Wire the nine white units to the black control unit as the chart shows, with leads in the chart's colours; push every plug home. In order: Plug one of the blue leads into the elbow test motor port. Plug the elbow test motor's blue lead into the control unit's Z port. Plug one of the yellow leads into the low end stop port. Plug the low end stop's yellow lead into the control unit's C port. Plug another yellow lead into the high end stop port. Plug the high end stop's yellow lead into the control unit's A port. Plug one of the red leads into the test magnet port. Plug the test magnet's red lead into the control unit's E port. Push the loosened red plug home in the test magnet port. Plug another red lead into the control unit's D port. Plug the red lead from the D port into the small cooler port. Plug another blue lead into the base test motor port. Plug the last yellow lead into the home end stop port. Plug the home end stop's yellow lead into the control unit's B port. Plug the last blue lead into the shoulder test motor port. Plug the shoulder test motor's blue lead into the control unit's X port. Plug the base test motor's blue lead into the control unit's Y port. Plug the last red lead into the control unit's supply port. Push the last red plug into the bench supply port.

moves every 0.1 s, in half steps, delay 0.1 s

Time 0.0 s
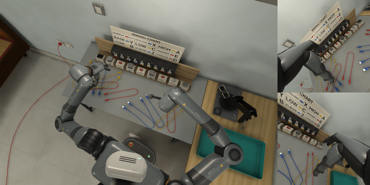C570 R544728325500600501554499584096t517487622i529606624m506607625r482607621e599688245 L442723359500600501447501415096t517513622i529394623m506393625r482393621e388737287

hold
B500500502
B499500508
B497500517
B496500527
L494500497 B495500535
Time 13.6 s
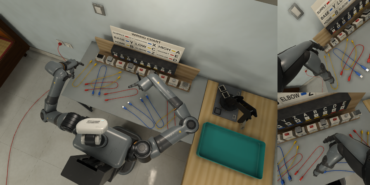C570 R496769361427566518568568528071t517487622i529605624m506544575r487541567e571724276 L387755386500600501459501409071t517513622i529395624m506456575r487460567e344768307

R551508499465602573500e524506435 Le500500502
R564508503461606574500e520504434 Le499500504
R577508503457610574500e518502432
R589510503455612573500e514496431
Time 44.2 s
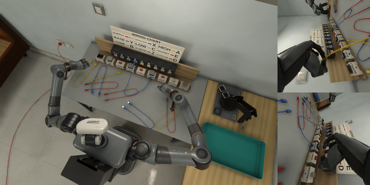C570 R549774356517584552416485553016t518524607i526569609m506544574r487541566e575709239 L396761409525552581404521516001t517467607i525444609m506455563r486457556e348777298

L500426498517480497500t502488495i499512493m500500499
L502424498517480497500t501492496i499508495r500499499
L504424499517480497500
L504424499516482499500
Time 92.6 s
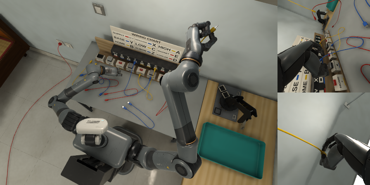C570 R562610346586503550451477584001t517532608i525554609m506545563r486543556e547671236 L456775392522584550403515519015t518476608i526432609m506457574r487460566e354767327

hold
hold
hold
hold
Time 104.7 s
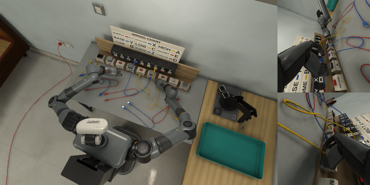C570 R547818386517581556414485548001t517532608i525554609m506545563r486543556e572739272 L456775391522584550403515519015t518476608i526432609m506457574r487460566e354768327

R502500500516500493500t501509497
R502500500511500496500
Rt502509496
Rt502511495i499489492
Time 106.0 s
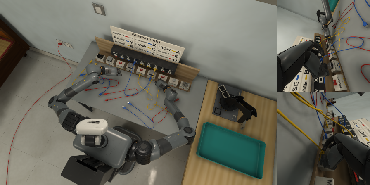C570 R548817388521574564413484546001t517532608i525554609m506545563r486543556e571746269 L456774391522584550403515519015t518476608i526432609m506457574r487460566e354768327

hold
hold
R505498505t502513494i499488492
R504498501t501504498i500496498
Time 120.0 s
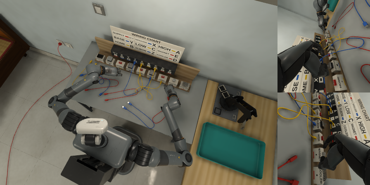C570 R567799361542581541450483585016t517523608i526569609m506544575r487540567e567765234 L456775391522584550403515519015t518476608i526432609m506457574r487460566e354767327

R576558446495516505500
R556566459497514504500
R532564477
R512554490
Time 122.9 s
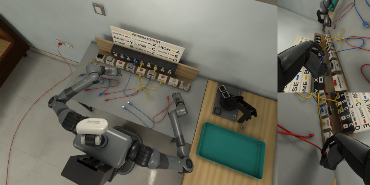C570 R581811352541584537452485587001t517532607i525555608m506544568r487541560e570757228 L456774391522584550403515519015t518476608i526432609m506457574r487460566e354767327

R449464548500448502500t501508497i499492495m500500497e537424557
R451478548500448500500t502511496i499490494m500500497r500501498e518472562
R460512546500458502500t502512494i499488492m500501498r500501499
R479546541500472502500t503514493i499487491r500501499
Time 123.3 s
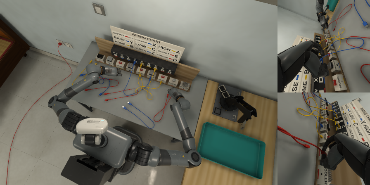C570 R569805362525584549424486563001t517532607i525555609m506544564r487542557e574749240 L456775392522584550403515519015t518476608i526432609m506457574r487460566e354767327

R497554540500486502500t503516492i499485490
R509540542
R512522535t503517492i499483489
R510512524
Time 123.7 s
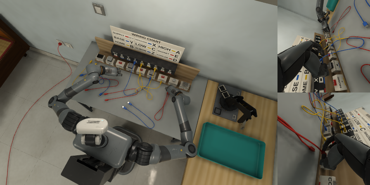C570 R569815371519584551419485556001t517532607i525555609m506545563r486543557e571757250 L456775392522584550403515519015t518476608i526432609m506457574r487460566e354767327

Rt503516492i499485490
Rt502512495i499489493m500500499r500501499
Rt501508497i499492495
R500500500
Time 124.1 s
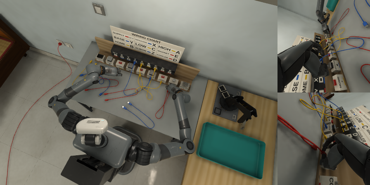C570 R570816373520584551419485557001t517532607i525555609m506545563r486543556e571758252 L456775391522584550403515519015t518476608i526432609m506457574r487460566e354767327

hold
R500500502500498500500m500500501
R502504502498496500500
R501506504498494500500
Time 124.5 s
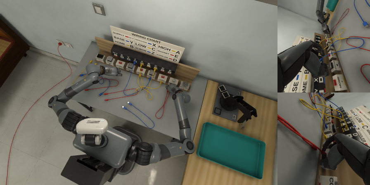C570 R570816374519584551418485556001t517532608i525555609m506545563r486544556e571758253 L456775392522584550403515519015t518476608i526432609m506457574r487460566e354767327

R501508506498492500500
R501506506496492499500
R501502506
R503500509500498500500
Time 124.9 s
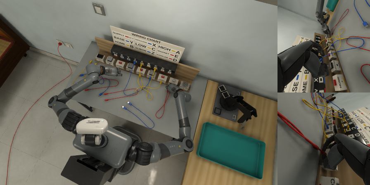C570 R570818375517585550415487552001t517532608i525555609m506545563r486544556e570759256 L456775392522584550403515519015t518476608i526432609m506457574r487460566e354767327

R504500511
R504500511502500498500
R503500509507500497500
R503498507513500494500
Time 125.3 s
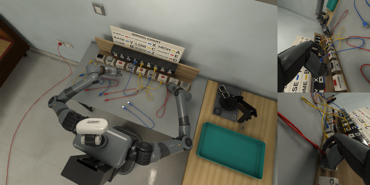C570 R571818377517584551415487551001t517532608i525555609m506545563r486544556e569760257 L456775392522584550403515519015t518476608i526432609m506457574r487460566e354767327

R502498502519500493500t502509497r500499501
R502500500520500491500t502510496i499490494
R502500500516500493500t502511495i499489493
R502498502511500496500t502510496i499490494
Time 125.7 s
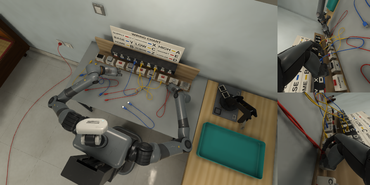C570 R571818377521576561414485549001t517532608i525555609m506545563r486543556e568763253 L456775391522584550403515519015t518476608i526432609m506457574r487460566e354767327

R502498502t502512495i499488493
Rt503514494i499487491
Rt503516493i499485490
Rt504517491i499484488
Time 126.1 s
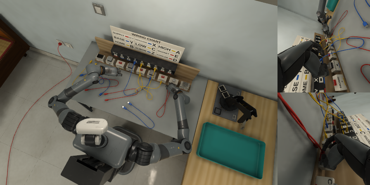C570 R571818378522574563414484548001t517532608i525555609m506545563r486543557e568764252 L456775391522584550403515519015t518476608i526432609m506457574r487460566e354767327

Rt503518491i499484489
R503498505
R505498507
R508498514
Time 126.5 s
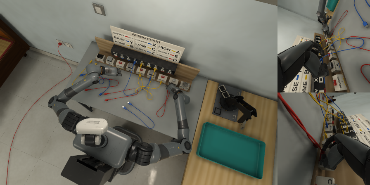C570 R571818378522574563414484548001t517532608i525555609m506545563r486543557e568764253 L456775391522584550403515519015t518476608i526432609m506457574r487460566e354767327

R509498518
R509496518
R510498514
hold
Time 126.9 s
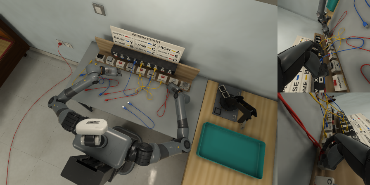C570 R572817379522574563414484548001t517533607i525555609m506545563r486543557e567764255 L456774391522584550403515519015t518476608i526432609m506457574r487460566e354767327

hold
hold
R505498505t502512495i499489493
R502498498t501503499i500497499
R502500498t500499500i500501500
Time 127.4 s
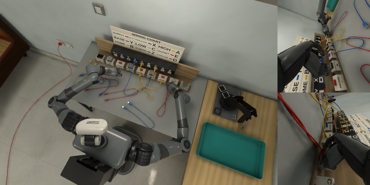C570 R572817379522574563414484548001t517532608i525555609m506545563r486543557e568764254 L456774391522584550403515519015t518476608i526432609m506457574r487460566e354767327

R500498498i500500499
R499490494t500499500i500501500
R496476487t500499500i500501500
R489454480498498502500t500494500i501507500m500500501r500500501
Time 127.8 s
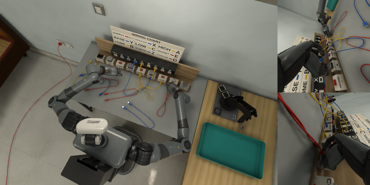C570 R572816378522574563414484549003t517531608i525557609m506545563r486543557e569763252 L456775392522584550403515519015t518476608i526432609m506457574r487460566e354767327

R482440475493492503500t500490501i501513500m500499505r500499505
R471450491483478505500t500492501m500500506r500498506
R463476512476468508500t500498500m500500506r500498507
R473524518481476507500m500500506r500499505
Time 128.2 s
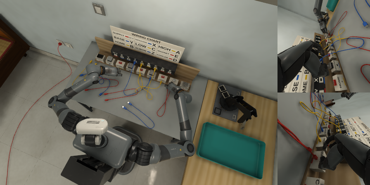C570 R567806375514579559410485541018t517522608i526569609m506545569r487541562e571758255 L456774391522584550403515519015t518476608i526432609m506457574r487460566e354767327

R488562508491490505500t500501499m500499505
R496560499r500500502e489518516
R498538498e492510509
R500518500
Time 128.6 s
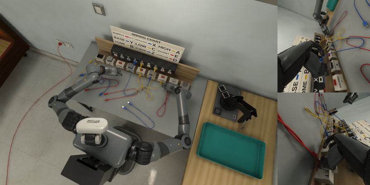C570 R564816377507583555407485534016t517524607i526570609m506544574r487540566e568761260 L456775392522584550403515519015t518476608i526432609m506457574r487460566e354767327

hold
hold
hold
Rt501499501
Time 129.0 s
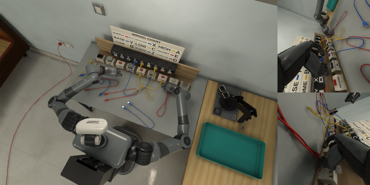C570 R564817377507583555407485535016t517524607i526570609m506544574r487540567e568762260 L456775391522584550403515519015t518476608i526432609m506457574r487460566e354767327

R502504500
R502512500498498500500
R502522498t500504501i499495500
R504534499500496502500
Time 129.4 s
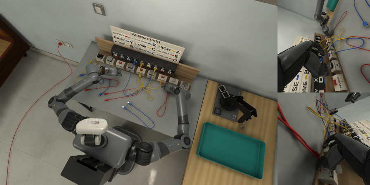C570 R564818377507584554407486534015t517524607i526569609m506544574r487540567e567762260 L456774391522584550403515519015t518476608i526432609m506457574r487460566e354767327

R504540501i499494500
R502538502498498502500t501501501i499494499
R502532502498498502500i500494500
Rt502499502i500495500
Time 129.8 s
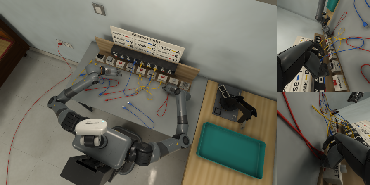C570 R564823376507584554407486533005t516530606i525561609m506544574r487540567e565764262 L456774391523584550403515519015t518476608i526432609m506457574r487460566e354767327

Rt501501501i500495500
Rt500503501i499495500
Rt500504501i500495500
Rt501502499i500497498
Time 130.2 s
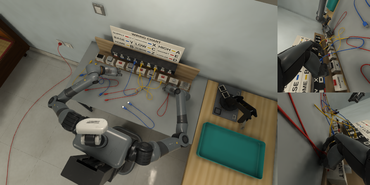C570 R564825376506584554406486532002t517531607i525556609m506544574r487540567e565765262 L456774391522584550403515519015t518476608i526432609m506457574r487460566e354767327

Rt501510496i499490494m500500498r500500498
Rt502516493i499485490m500500497r500500497
Rt503518492i499483489m500500497r500500497
Rm500500497r500500497
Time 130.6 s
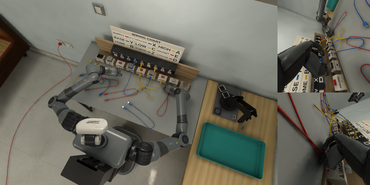C570 R564825376506584554406485532001t517533607i525555609m506544572r487540564e565765262 L456774391522584550403515519015t518476608i526432609m506457574r487460566e354767327

R502498502m500500497r500500497
R502486502m500500497r500500497
R500464502m500500497r500500497
R500436500
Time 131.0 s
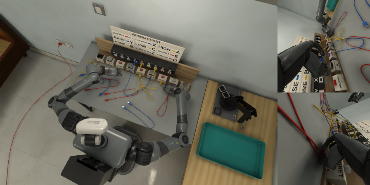C570 R565823376505584554406485532000t517533607i525555610m506544568r487540561e566763262 L456775392522584550403515519015t518476608i526432609m506457574r487460566e354767327

R494410501500504500500t503518491i499482488m500500497r500501497e525460482
R481386507500514500500e531448475
R467378515500522500500e528444479
R461384526500528500500m500501498r500501499
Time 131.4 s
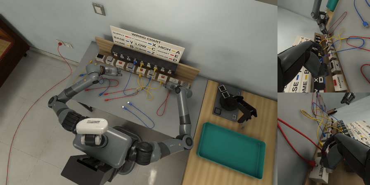C570 R562802377510584554409486539000t517533608i525555610m506544565r487541557e572753257 L456775391522584550403515519015t518476608i526432609m506457574r487460566e354767327

R469412535500526500500
R490454543
R507486540500504502500
R511500528
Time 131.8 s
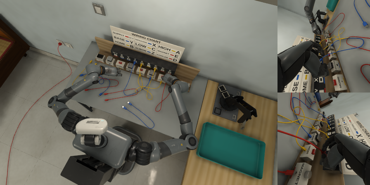C570 R558786385517584552415486551001t517533608i525555610m506545564r487542557e572749262 L456774391522584550403515519015t518476608i526432609m506457574r487460566e354767327

R507500516
hold
R500498500
hold
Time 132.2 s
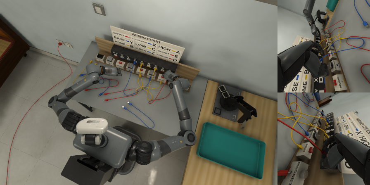C570 R559787388517584551415485551001t517533608i525555610m506545564r487542557e572749264 L456775391522584550403515519015t518476608i526432609m506457574r487460566e354767327

hold
hold
hold
R500500502
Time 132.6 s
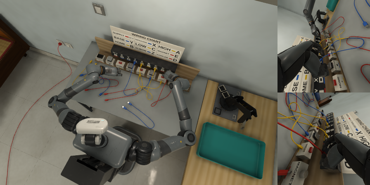C570 R559787388517584552415485551001t517533608i525555610m506545564r487542557e572749264 L456775392522584550403515519015t518476608i526432609m506457574r487460566e354767327

R501502504498498500500
R501504504
R501506504498498500500
R501504506
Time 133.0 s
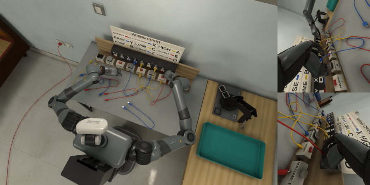C570 R559787389516584551415486551001t517533608i525555610m506545564r487542557e571750266 L456775392522584550403515519015t518476608i526432609m506457574r487460566e354767327

R503500509
R505500509
R504500511500500498500
R504498511505500497500
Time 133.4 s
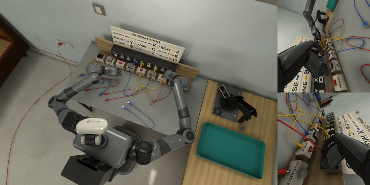C570 R560788390516585551415486550001t517533608i525555610m506545564r487542557e570750268 L456775391522584550403515519015t518476608i526432609m506457574r487460566e354767327

R503498509511500496500
R503498505517500493500
R504500503522500492500
R504500503517500493500
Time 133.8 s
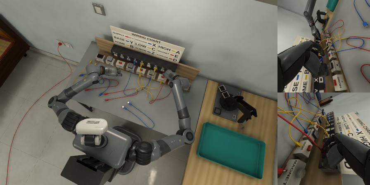C570 R560787391520579558414486549001t518533607i525555610m506545564r487542557e571752265 L456774391522584550403515519015t518476608i526432609m506457574r487460566e354767327

R504498503511500496500
hold
hold
hold
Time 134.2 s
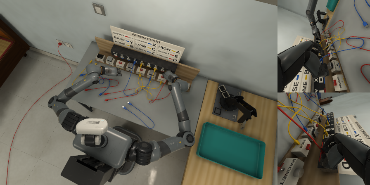C570 R560788392521575563414484548001t518533607i525555610m506545564r487542557e571753263 L456774391522584550403515519015t518476608i526432609m506457574r487460566e354767327

R503498505502502500500
R505498507
R506496511
R509496516
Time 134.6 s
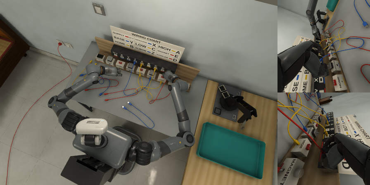C570 R560788392521575563414484548001t518533607i525555610m506545564r487542557e571753264 L456774391522584550403515519015t518476608i526432609m506457574r487460566e354767327

R511496518
R511498518
R509498516
hold
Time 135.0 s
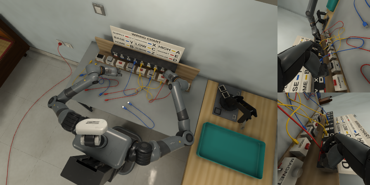C570 R561787393521575563414484548001t518533607i525555610m506545564r487542557e570753265 L456774391522584550403515519015t518476608i526432609m506457574r487460566e354767327

hold
hold
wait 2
R507500507t501511495i499489493
R504500501t500502499i500498499
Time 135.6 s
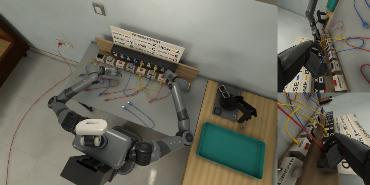C570 R561787393521575563414484548001t518533607i525555610m506545564r487542557e570753265 L456774391522584550403515519015t518476608i526432609m506457574r487460566e354767327

R502500498t500499500i500501500
R501498496t500498500i500502500
R497492491t500498500i500502500
R497484483t500497500i500502500
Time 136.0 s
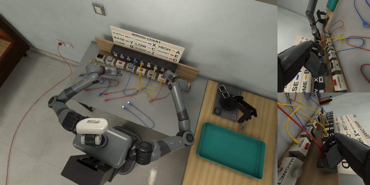C570 R561787393522574563414484548003t518531607i525557610m506545564r487542557e571753263 L456775392522584550403515519015t518476608i526432609m506457574r487460566e354767327

R498474465503498496500t500493501i501509499m500499503r500499503
R505476448508492489500t500491501i501512499m500500506r500499505
R532516443516484478500t500495500i501509499m500500506r500498506 L502498498
R558564449524478468500t499500500m500500506r500499506
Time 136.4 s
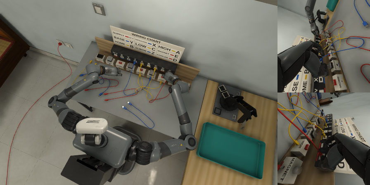C570 R561783386523572566412486546013t518524608i526565609m506544567r487541559e573751256 L456775392522584550403515519015t518476608i526432609m506457574r487460566e354767327

R563598462524478470500m500500505r500500505
R549608476518482477500t500501500m500500504 L500502502
R526602488511490486500
R507586495e481540507
